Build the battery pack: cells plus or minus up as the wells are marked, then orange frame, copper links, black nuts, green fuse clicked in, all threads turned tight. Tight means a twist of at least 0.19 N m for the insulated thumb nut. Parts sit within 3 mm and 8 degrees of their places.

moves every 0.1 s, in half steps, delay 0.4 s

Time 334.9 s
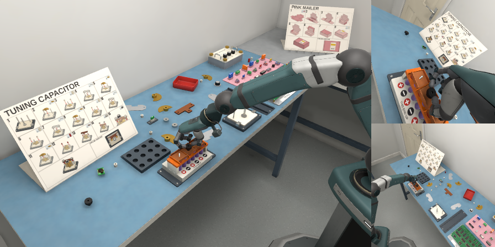C537 R508676449500600500404500527004t506533607i528560608m507544570e611581424

Rt512508495i494492495
Rt512508494i496491495
Rt511509494
Rt508508495
Rt507504497i499495497
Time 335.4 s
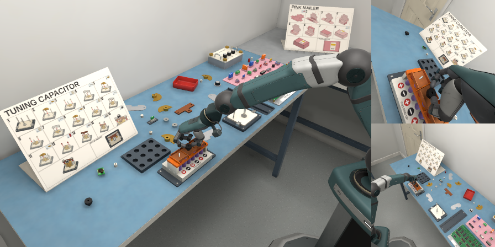C537 R508676449500600500404500526006t509532608i524563609m507544570e611581424

Rt506499499i498502499
Rt506496499i498505499
hold
Rt501497500i500503500
Rt499499500
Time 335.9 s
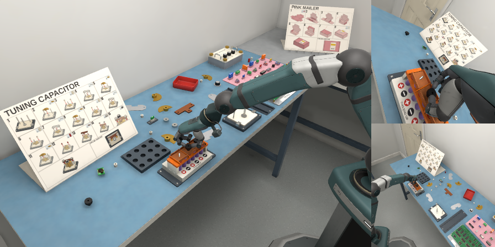C537 R508676449500600500403500526009t514530607i519564609m507544570e611582424

Ri501501500
Rt500499500i499500500
Rt499498500i500501500m500500503
Rt498498500m500499504
hold
R500492500t499500500
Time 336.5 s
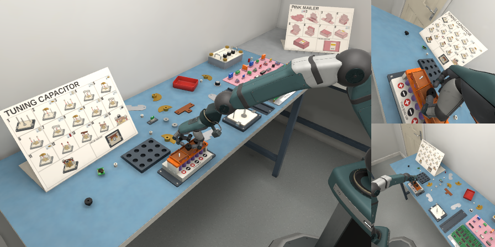C537 R508677449500600500404500527015t519526606i517569608m507544570e611582424

R500482500
R500468500
R500458500
R500460500
R500468500
R500480500
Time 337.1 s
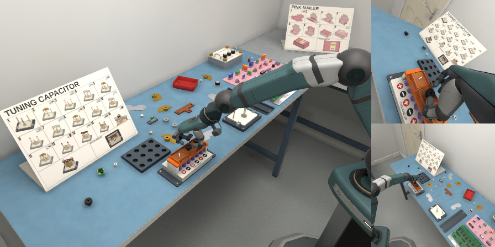C537 R508675449500600500404500527017t517525606i517569608m507543574e612581424

hold
hold
hold
B501500501
B508500507
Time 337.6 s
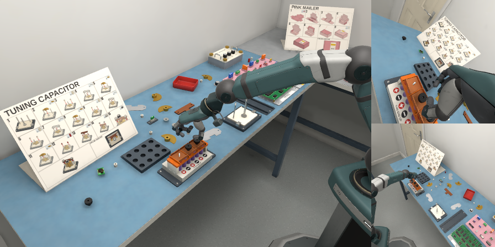C537 R508666449500600500404500527017t517525606i517569608m507543574e615579423

B519500518
R497502497 B531501535
B541502552
R499500496 B549504560
B556505565
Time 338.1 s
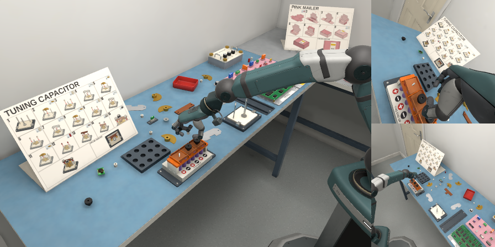C537 R506665449500600500404500527017t517525606i517569608m507543574e614579423

B562505567
B565506568
B566506569
B564506565
R500500500500500500500 B561506559
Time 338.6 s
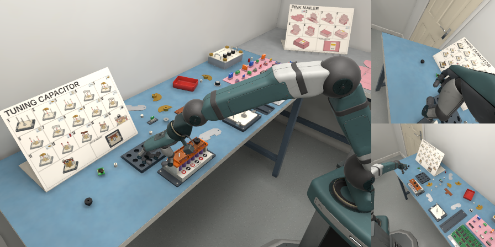C537 R479666408500600500400500509017t517525606i517569608m507543574e592579405

B555505552
R502498500 B547504542
B538504533
B527503523
R502500502 B516503510
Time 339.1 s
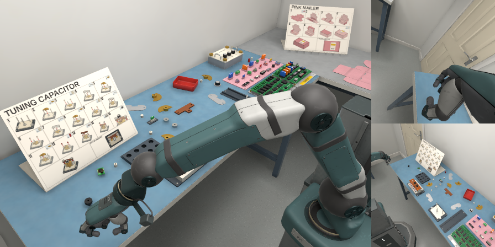C537 R455666347500600500401500485017t517525606i517569608m507543574e566579372

hold
R501498504
hold
hold
hold
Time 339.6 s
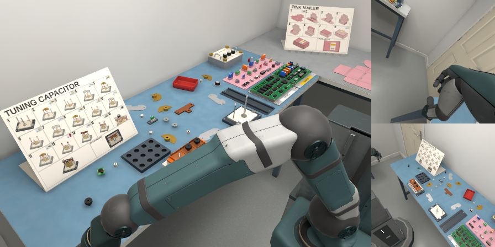C537 R449666321500600500403500475017t517525606i517569608m507543574e555579352

hold
hold
hold
hold
R497500512500502500500t500497500i499503500 B500500500
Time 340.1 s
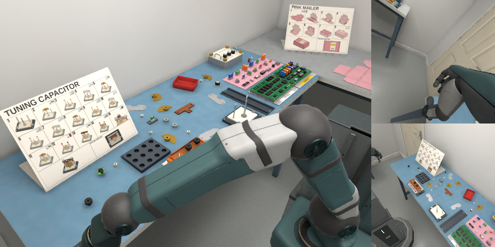C537 R449666321500600500403500475017t517525606i517569608m507543574e555579352

R492500529500506500500
R485500552500510500500
R479502571500514500500
R475502589500516500500
R472502600500518500500
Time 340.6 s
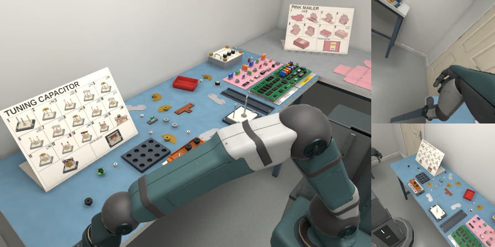C537 R449666323500600500403500476019t517523606i517571608m507543574e555579352

R471502604500518500500
R470502604500518500500
R469500606500518500500
R471500606500518500500
R471502606500518502500
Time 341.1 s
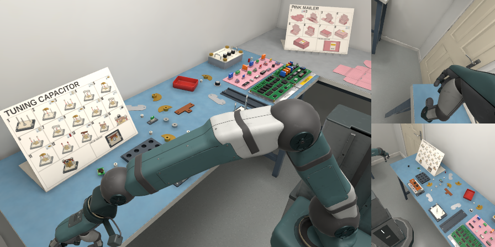C537 R442666344500600500400500491021t517522606i517572608m507543574e552580358

R471502606500518502500
R471502606502516500500
R473504605502516500500
R476510595500514500500
R478522581500512500500
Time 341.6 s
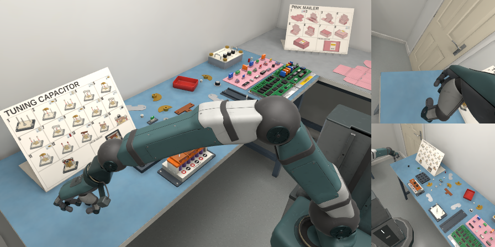C537 R434667372500600500400500508021t517522606i517572608m507543574e547583366

R485540558500508502500
R492556535500506502500
R496564518
R499564506
R500550502
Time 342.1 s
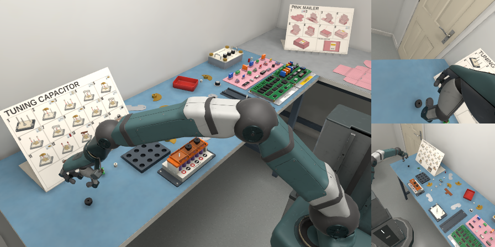C537 R428670396501600500402501521021t517522606i517572608m507543574e540591375

R502532500
R502514500
hold
hold
hold
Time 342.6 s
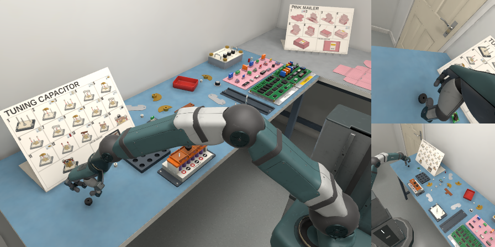C537 R427686400500600500403500523021t517522606i517572608m507543574e535597378

R500508500
R502520500
R502534500
R502540500
R502532500
R500518500
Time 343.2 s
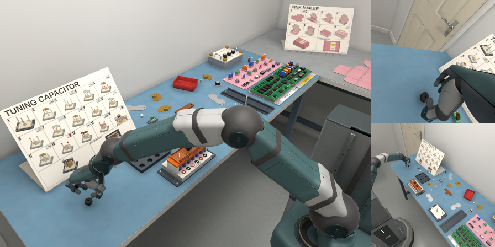C537 R427688400500600500403500523021t517522606i517572608m507543574e534597378

R500506500
hold
hold
hold
Rt500505500i500495500
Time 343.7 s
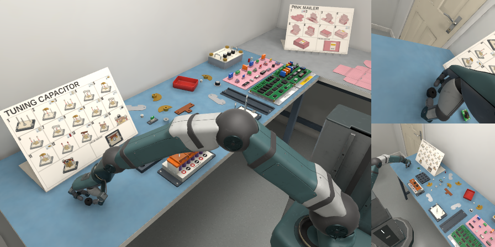C537 R427695400500600500403500523021t517522606i517572608m507543574e532600379

hold
Ri501495500
Ri501495500
Ri501495500
Rt500502500i500495500
Rt500503500i500495500
Rt501501500i500499500
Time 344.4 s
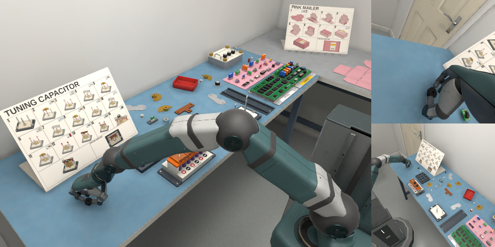C537 R427696400500600500403500523014t517526606i517568608m507543574e532600379

Rt501503499i501496498m500500499
Rt501507497i502492495m500500497
Rt500510496i502489494
Rm500500497
Rt500512495i502487494m500500497
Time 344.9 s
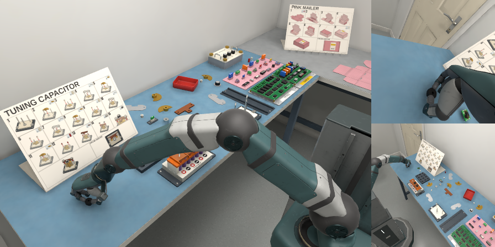C537 R427695400500600500403500523010t517528607i518563609m507543574e532600379

Rm500500497
R500496500m500500497
R500486500
R500466500i503487493m500500497
R500442500
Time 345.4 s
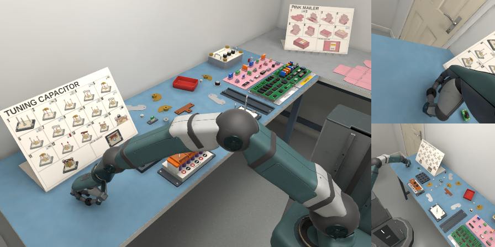C537 R427695400500600500403500523009t518529607i518563608m507543570e532600379

R500426500m500500497
R502416502
R509418506500500500500
R524430513500502500500m500501498
R544450524500506498500
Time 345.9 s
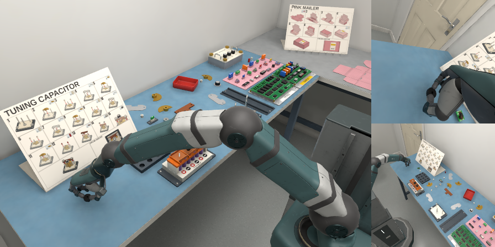C537 R427688400500600500403500523009t518529607i519563609m507543566e534597378

R564472536500508500500
R576488545500512500500
R585496551500514498500
R589498552500514498500
R593500555500514498500
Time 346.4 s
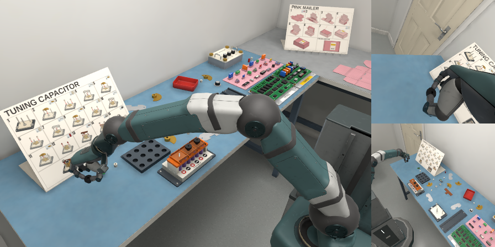C537 R433669403500600500403500525009t518529607i519563609m507544563e543588378

R593500555500516498500
R591500554500516500500
R590500556500516500500
R592500557500518498500
R592500557500518498500
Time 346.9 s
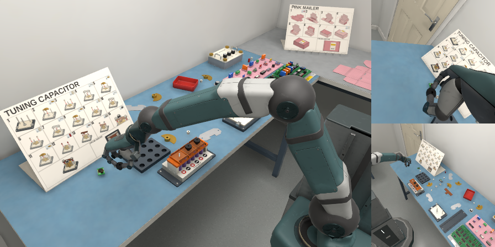C537 R456667415500600500407500537009t518529607i519563609m507544563e559578379

R593498555500520498500
R589498554500520498500
R580500548500518498500
R563500540500514498500
R545500528500510498500
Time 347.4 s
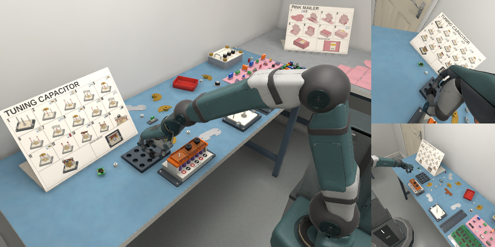C537 R480667429499600500414499552009t518529607i519563609m507544563e573571378

R527500518500506498500
hold
hold
hold
hold
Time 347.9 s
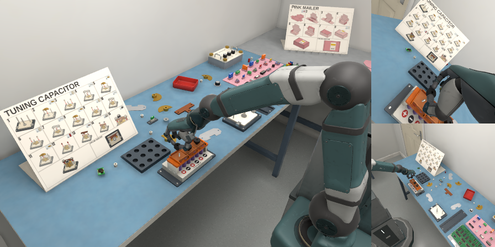C537 R499667439500600500423500564009t518529607i519563609m507544563e582569376

R500506502
R498514502
R498522502
R498526500
R498524500
R500518500
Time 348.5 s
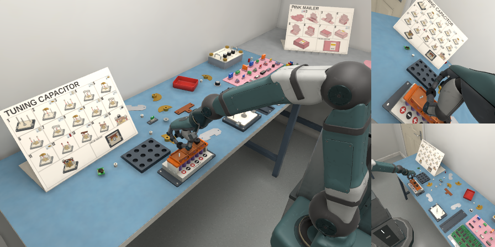C537 R500668441500600500423500564009t518529607i519563609m507544563e582569377

R500512500
R500508498
R500508498500500500500
hold
hold
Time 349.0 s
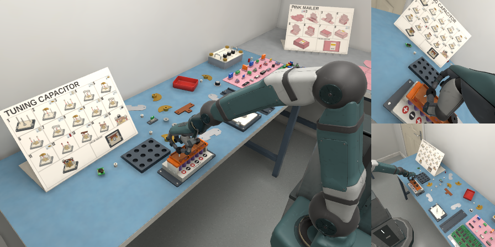C537 R500674441500600500423500564009t518529607i519563609m507544563e579570379

hold
hold
R500504500
hold
R500502500
R502500498
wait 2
R500496500
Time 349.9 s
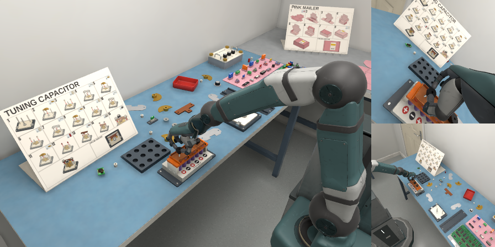C537 R500674441500600500423500564009t518530607i519563609m507544563e579570379

R498498500
hold
R498504500
R500506500
R500506500
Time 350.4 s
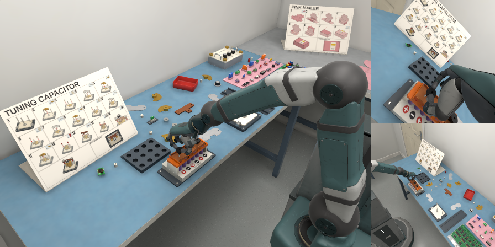C537 R500673441500600500423500564009t518530607i519563609m507544563e580570379

R500504500
R500504500
R500506500
R500506500
R500506500
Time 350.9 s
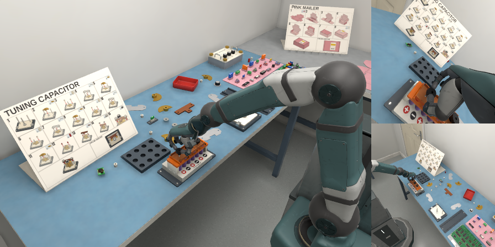C537 R500674441500600500423500564009t518530607i519563609m507544563e579570379

R500506500
R500504500
R500506500502500500500
hold
R500508500502500500500
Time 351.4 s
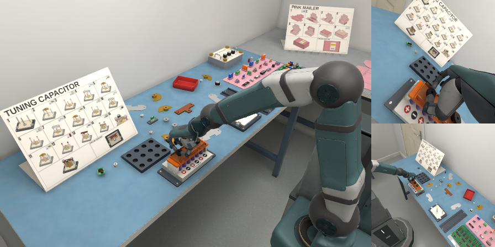C537 R500676441500600500423500564009t518529607i519562609m507544563e578570380

hold
R500506500
R500506500500500500500
hold
hold
